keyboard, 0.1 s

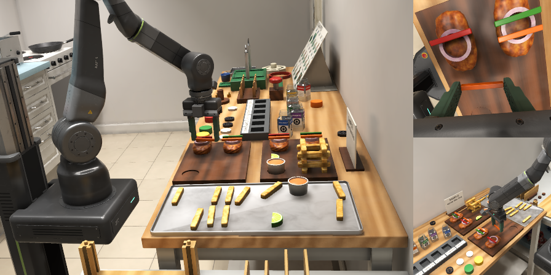R -51 492 1365, 0 100 -1, 94 0 -34, 64. Base. Camera 580, -3 34 94, 100 9 0

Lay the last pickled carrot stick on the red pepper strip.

> a5 f4 w16 q3 x1
